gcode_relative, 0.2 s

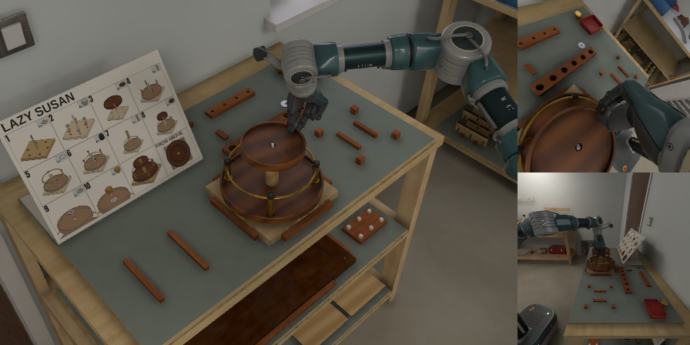R 275 -691 188, 27 5 -96, -84 -47 -27, 1, tips 15 36 125, 24 54 125, 5 51 125, -10 43 56, -22 41 51. Base. Camera 829 196 1066, -33 -63 -70, -89 46 0

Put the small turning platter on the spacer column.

G91 G1 X0.5 Y-0.4 Z-2.0 A0.0 B0.0 C0.0 S0.0
M100 (thumb) -1.5 0.0 -0.7
